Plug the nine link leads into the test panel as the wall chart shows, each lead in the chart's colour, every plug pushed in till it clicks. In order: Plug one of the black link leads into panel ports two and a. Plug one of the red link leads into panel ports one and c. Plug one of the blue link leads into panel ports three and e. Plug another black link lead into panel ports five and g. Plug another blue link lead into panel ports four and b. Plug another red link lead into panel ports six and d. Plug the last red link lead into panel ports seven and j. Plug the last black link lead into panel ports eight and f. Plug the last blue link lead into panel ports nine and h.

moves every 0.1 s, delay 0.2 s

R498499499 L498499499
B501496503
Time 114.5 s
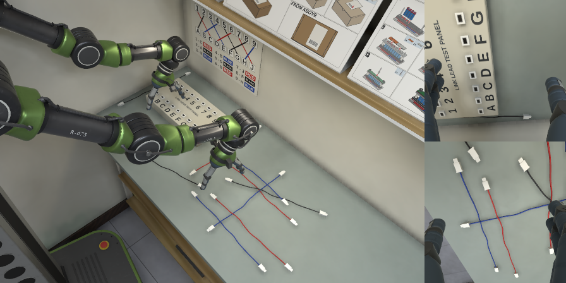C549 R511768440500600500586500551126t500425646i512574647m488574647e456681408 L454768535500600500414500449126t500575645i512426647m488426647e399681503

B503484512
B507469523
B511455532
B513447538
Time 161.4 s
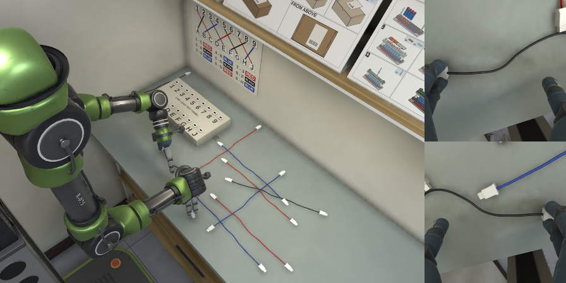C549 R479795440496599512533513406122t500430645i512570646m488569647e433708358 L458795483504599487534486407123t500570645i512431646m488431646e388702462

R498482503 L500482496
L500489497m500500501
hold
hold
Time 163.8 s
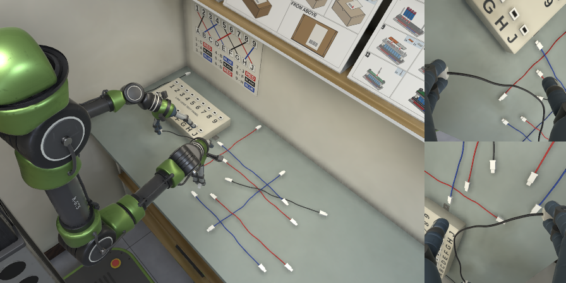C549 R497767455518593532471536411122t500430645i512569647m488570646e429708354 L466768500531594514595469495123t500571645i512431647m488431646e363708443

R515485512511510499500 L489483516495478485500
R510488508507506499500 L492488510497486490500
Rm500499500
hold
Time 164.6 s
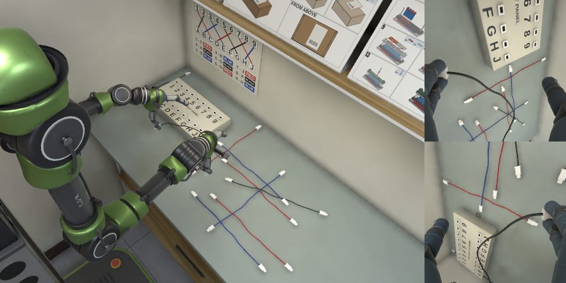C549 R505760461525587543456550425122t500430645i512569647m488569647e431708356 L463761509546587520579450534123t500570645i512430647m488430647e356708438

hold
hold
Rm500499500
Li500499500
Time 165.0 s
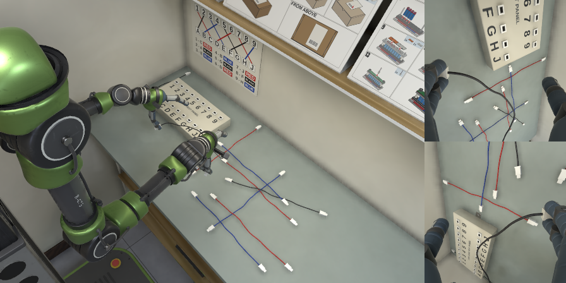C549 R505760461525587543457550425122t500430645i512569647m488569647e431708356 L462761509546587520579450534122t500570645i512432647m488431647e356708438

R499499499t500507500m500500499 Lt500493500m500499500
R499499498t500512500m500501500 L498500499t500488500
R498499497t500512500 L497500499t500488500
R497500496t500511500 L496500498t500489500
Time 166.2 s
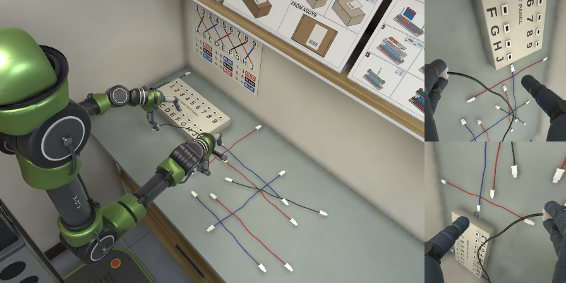C549 R503761459525587543457550425093t500460646i512569647m488570647e430708354 L461761507546587520579450534093t500541646i512431647m488431647e355708437

R496500497t500504499i500495502m500494502 L496500496t500496498i500505501m500505501
R496500497t500513495i500484503m500484503 L497500496t500487495i500516503m500516503
R496500497t500522490i500473504m500473504 L497500497t500478490i500527504m500527504
R496500497t500527487i500471502m500471503 L497500497t500474488i500529503m500529503
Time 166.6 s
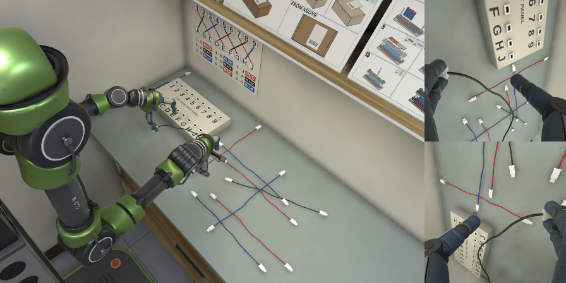C549 R502761458525587543457550425079t500473646i512569647m488569647e429708353 L460762507546587520579450534079t500528646i512432647m488431647e354708436

R497500497t500518491i500479501m500479501 L496500497t500479491i500523500m500524500
R497500497t500515494i500479496m500479496 L496500497t500485494i500520496m500521496
R497500497t500511498i500483494m500483494 L496499497t500487497i500521492m500522492
Rt500477512i500486496m500485496 Lt500525512i500512496m500512496
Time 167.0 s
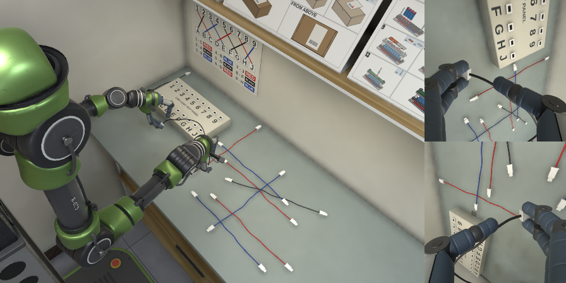C549 R501761458525587543457550425026t500497634i512540650m488540651e428708352 L459762506546587520579450534026t500503634i512461651m488460651e353708435

R498499498t500469514i500491498m500489498 Lt500533514i500508498m500508498
Rt500464512i500493499m500491499 Lt500537512m500505500
L500500499t500521505
Rt500497500 Lt500502501
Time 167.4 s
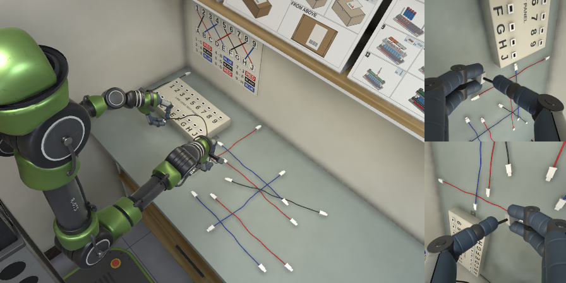C549 R501761457525587543457550425019t500487642i512522646m488523646e428708352 L458762505546587520579450534020t500514642i512478645m488477645e352708435

Rt500506499i500500501m500499500 Lt500494499i500499501m500501501
Ri500502501 Lt500492498m500500501
Rt500505499i500503501m500501500 Li500498502
Ri500503501m500502500 Li500498501m500499500
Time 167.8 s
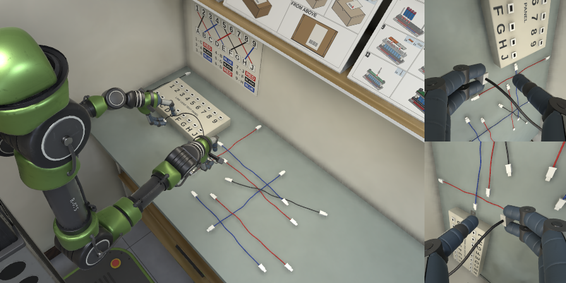C549 R501761457525587543457550425030t500471646i512518645m488519646e428708352 L458762505546587520579450534033t500530647i512479646m488479646e352708435

Ri500504501 Li500498501
Rm500502500 Li500498500m500499500
Ri500503500 Li500498500
Ri500503500 Li500498500
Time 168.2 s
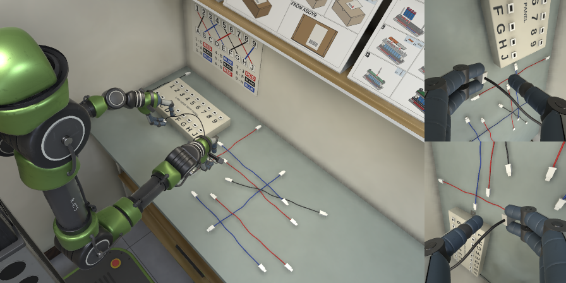C549 R501761457525587543457550425028t500476645i512521646m488521646e428708351 L458762505546587520579450534030t500525645i512478647m488477647e352708435

Li500498500
Li500498500
Ri500502501 L499499499
R498492498502500499500 L496491495501501499500i500498500
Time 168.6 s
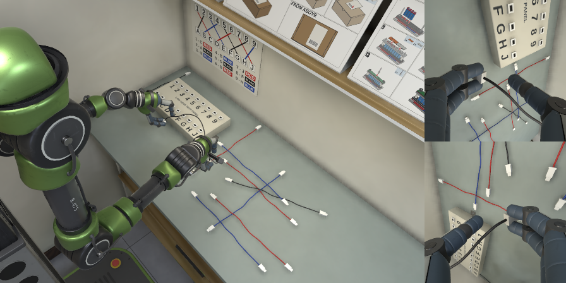C549 R501761457525587543457550425030t500476645i512523646m488523646e428708352 L458762505546587520579450534032t500525645i512477647m488477647e352708435

R496482495503500498500 L493480488502502497500
R490468491505499496500m500499500 L489465478504503495500m500500499
R482457487507498495500 L486453470505504493500
R472450482508497494500 L484445464506505492500
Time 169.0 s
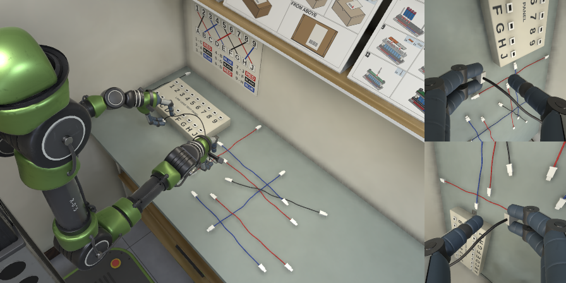C549 R501759457526586544457551426030t500476645i512524647m488523646e427708350 L457760504547586520579449533032t500525645i512476647m488476647e350708433

R465447478508496495500 L483442463506506491500
R459448476507495495500i500501500 L483442463506506491500i500499500m500501500
R456449475506494496500i500499500 L484444465505506492500m500502500
R455451474505493496500m500498500 L485446466505506492500
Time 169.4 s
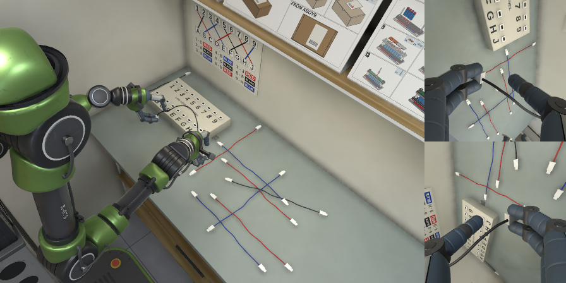C549 R493745452529581552462559429031t500476645i512524647m488524647e420706340 L453744494555581523576441526033t500525645i512476647m488475646e339705426

R453451473505492497500 L486447466504506493500
R453452473505492497500 L485447466504506493500
R453452474505491498500 L485447466503507493500i500500501
R459457478504492498500 L486452469503507494500m500502500
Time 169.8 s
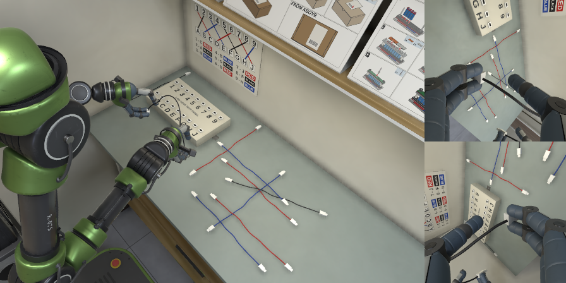C549 R479728443529576559470565430030t500476645i512523647m488523647e412700325 L448726483563574523572433517032t500525645i512476646m488476646e328700421

R466463482503493499500 L489460473503506495500
R478476489502495499500i500501500 L493473482502504496500
R489487495 Li500499499
hold
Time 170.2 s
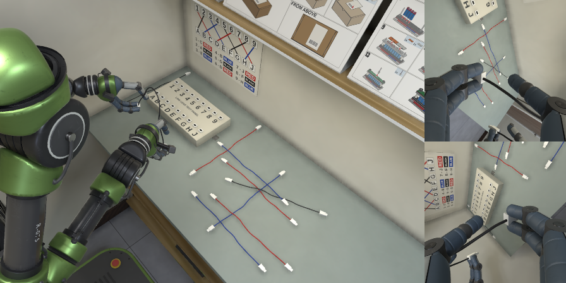C549 R465714435525572564478569431029t500476645i512523647m488522647e409692311 L444709472569569521568428510032t500525645i512477647m488476647e318696418

hold
hold
hold
Rm500500499
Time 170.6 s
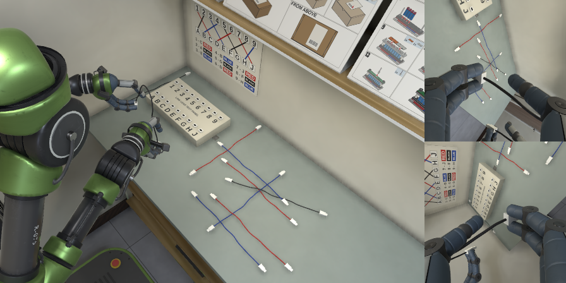C549 R462710434524571566480570431029t500476645i512523647m488522647e409691308 L443706470571567521567426508031t500525645i512477646m488477647e316694418

Rm500500499
Li500499501
Rm500500501
hold
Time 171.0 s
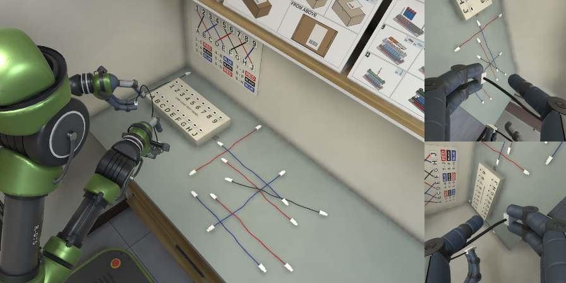C549 R462710434524571566480570431030t500476645i512523647m488523646e409691308 L443706470571567521567426508032t500525645i512477646m488477647e316694418

hold
Rm500499500 Lm500501499
R499502500 L500502500
R499505500e500505499 L500505500e501505500
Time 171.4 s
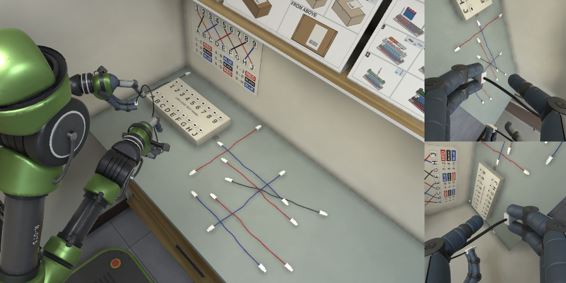C549 R462710434524571566480570431030t500476645i512523647m488523647e409691308 L443706470571567521567426508032t500525645i512477647m488477647e316694418

R500510500e500510500 L500510500e501511500
R500515500m500499499e499516500 L500516500i500498500e501517500
R500520500i500501499e499521500 L500520500e501522499
R500525500e500525500 L500525501m500501500e501525499
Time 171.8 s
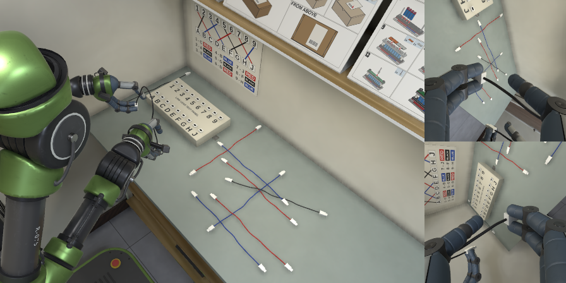C549 R462712434524571566480570431030t500476645i512523647m488523647e409692308 L443708470571567521567426508032t500525645i512477647m488477646e316696418

R500530500e500527500 L500530500e500527499
R500533500e499528500 L500533500e500527499
R500532500i500500501e499528500 L500533500m500501500e500527499
R500530500e499528500 L500530500e500528499
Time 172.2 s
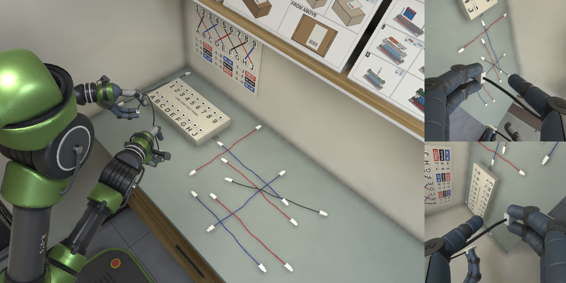C549 R462721434524571566480570431030t500476645i512523646m488522646e409699308 L443716470571567521567426508032t500525645i512476646m488476646e316703418

R500529500m500501500e500528500 L500530500e500528499
R500528500e500528500 L500527500e500528500
R500528500e500528500 L500528500e500528500
R500528500e500528500 L500527500i500500501e501528499
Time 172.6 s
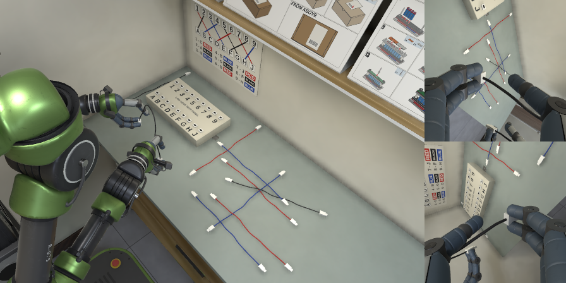C549 R462731434524571566480570431030t500476645i512523647m488523646e409708308 L443727470571567521567426508032t500525645i512476647m488476646e315712418

R500527500e500528500 L500527500e501528499
R500528500e500528500 L500528500e501528499
R500527500i500499500e500528500 L500527500e501528499
R500528500e500528500 L500528500i500499500e500528499
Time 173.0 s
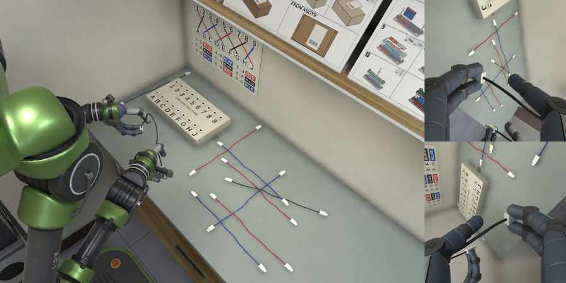C549 R462740434524571566480570431030t500476645i512523647m488523646e409717308 L443736470571567521567426508032t500525645i512476647m488476647e315721418

R500527500e500528500 L500527500e501528499
R500528500e500528500 L500528500e500528499
R500527500e500528500 L500528500e501528499
R500528500m500500501e500528500 L500528500m500502500e500528499
